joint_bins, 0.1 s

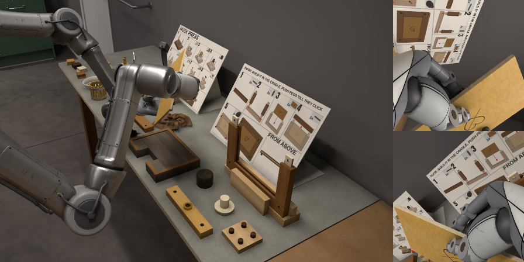R joints 31 22 -7 119 44 -79 95, 678 -120 331, 16 93 -33, 88 -29 -37, 0, tips 17 40 134, 24 57 135, 5 56 135, -11 54 132. L joints 78 28 -125 73 -73 -73 -40, 673 -45 263, 11 -69 71, -86 30 42, 4, tips 17 -41 134, 25 -61 135, 6 -60 135, -12 -60 130. Torso joints 830. Base. Camera 212 -1024 791, 43 73 -53, 86 -51 0

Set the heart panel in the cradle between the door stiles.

128 128 128 128 128 128 128 0 128 128 128 128 128 128 128 128 128 128 128 128 128 128 128 128 128 128 128 8 128 128 128 128 128 128 128 127 128 128 127 128 128 128 128 128
